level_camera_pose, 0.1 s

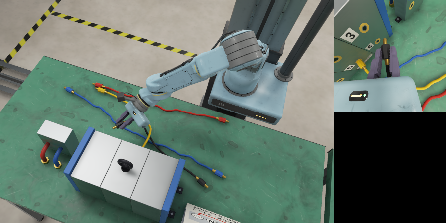R -114 944 527, -71 55 -45, -54 0 84, 17. Base. Camera 1069, 5 85 52, 100 -6 0
R471736382429555455446500584017 B500500500

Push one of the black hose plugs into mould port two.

R477735379440555442430500572000
